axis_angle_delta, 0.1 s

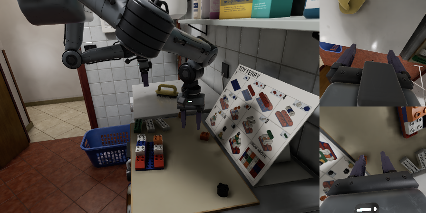R 415 -227 91, 0 0 -100, -90 45 1, 45. L 294 260 137, 0 0 -100, 0 -100 0, 94. Base. Camera 205 -878 474, 13 91 -40, 98 -17 -7

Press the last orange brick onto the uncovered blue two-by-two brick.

right position: 3.9 0.9 -1.8; rotation: 0.00 0.00 -1.00 6.0
left position: 0.0 0.0 0.0
base: 0.0 0.0 0.0
